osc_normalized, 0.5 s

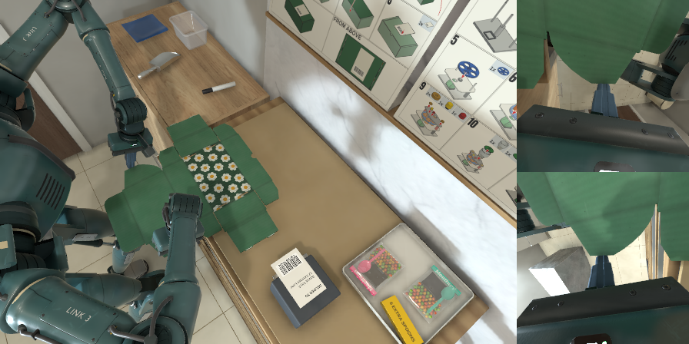R 290 -217 21, -34 -4 -94, 94 6 -34, 0. L 269 113 20, -33 -1 -94, -94 -6 33, 0. Base. Camera 354 -522 815, 27 46 -85, 88 -47 2

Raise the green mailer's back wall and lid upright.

[-0.034, -0.157, 0.013, 0.367, -0.148, 0.047, 0.62, 0.004, 0.129, 0.234, -0.008, -0.010, 0.000, 0.99, 0.000, 0.000, 0.000]
